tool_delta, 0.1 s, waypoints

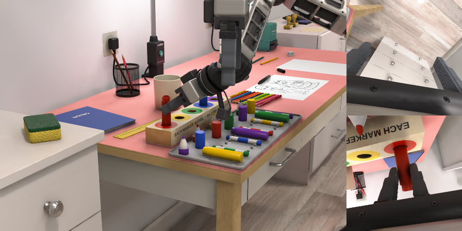R -14 372 1251, -71 57 41, -50 0 -86, 22. L 93 190 855, 0 100 0, -19 0 -98, 110. Base. Camera 1212, 0 30 95, 100 1 0

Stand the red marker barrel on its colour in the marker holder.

R512500508500500500495 L501501500 B500500500
